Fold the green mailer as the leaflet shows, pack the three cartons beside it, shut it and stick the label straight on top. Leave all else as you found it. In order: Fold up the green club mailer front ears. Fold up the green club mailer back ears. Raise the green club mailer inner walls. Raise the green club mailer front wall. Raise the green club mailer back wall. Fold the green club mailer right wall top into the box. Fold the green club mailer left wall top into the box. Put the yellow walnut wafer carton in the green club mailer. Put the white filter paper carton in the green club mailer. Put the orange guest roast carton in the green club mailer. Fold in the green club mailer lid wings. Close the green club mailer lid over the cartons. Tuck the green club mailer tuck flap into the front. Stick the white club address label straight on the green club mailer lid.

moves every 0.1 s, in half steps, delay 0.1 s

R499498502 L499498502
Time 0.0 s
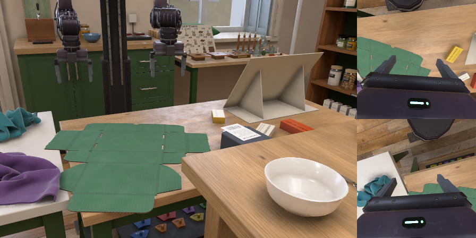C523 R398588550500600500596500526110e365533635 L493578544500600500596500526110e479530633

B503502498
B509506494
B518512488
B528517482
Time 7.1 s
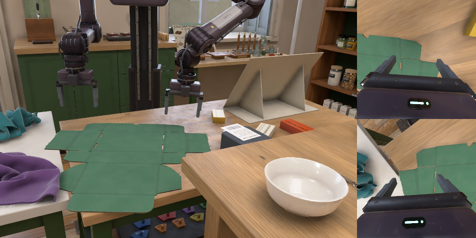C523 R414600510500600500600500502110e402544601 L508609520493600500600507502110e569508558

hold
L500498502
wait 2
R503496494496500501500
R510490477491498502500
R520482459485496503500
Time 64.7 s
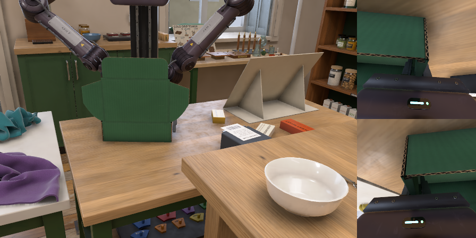C523 R439619505501587450600501503020e369517546 L497622507500588453600501502020e555505542

R495416536498498500500e453470510 L503494492492498499520
R485402518501490492500e434454518 L502482498
R471402491505482485530 L501468514
R448426470511470475500e407430550 L501444529
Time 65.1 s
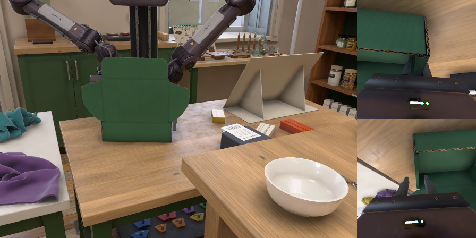C523 R437601509508587451600496509047e359510548 L497619507501587451600501503026e556505542

R429454456514460468500e414426561 L501426539e535468510
R420466449513456464500e436430551 L510420536502500498500e543462518
R419470444513454462500e462448532 L525420529508500499500e551458530
R419472444515454464500e483476515 L539430530512500500540
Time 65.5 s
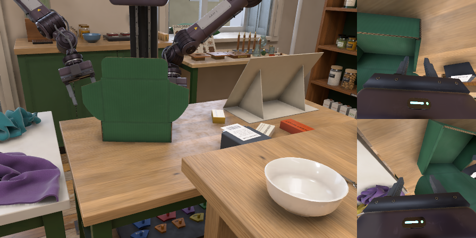C523 R422591500541585467589471536070e341494559 L499603514501588452600500503040e564498545

R424472449514458466500e503500494 L558462539516502499540
R431474455514462468500e523510464 L572490550520504500528
R448478464511470474500 L583498560524504500500
R477486484 L595500570531502500500
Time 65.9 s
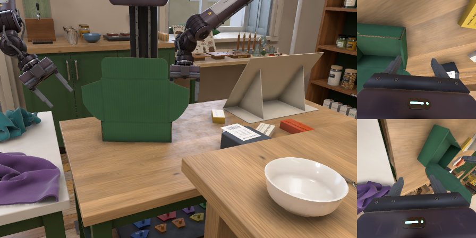C523 R406585488568573492564447556070e341492558 L512596524500593464600500501080e577489555

L602504578533502500500
R501498504500500500500 L603508580533504500500
L600522577531504499500
L595546570529504499500
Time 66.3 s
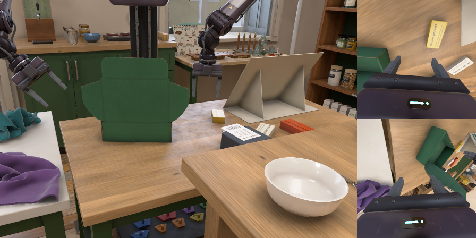C523 R404584487571571496560444557070e343492554 L534597540499599488600500498082e587480573

L571550554522502500500
R500500500 L534526525
L509504506502500498500
L500498502
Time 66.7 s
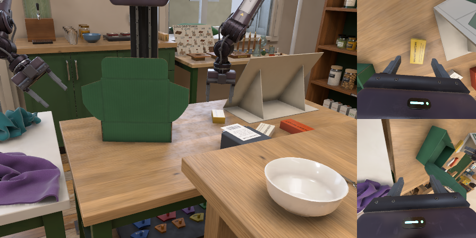C523 R405584487571571496560444557070e343492554 L546605549499600500600501497082e589479579

hold
hold
hold
R499500504
R497500506
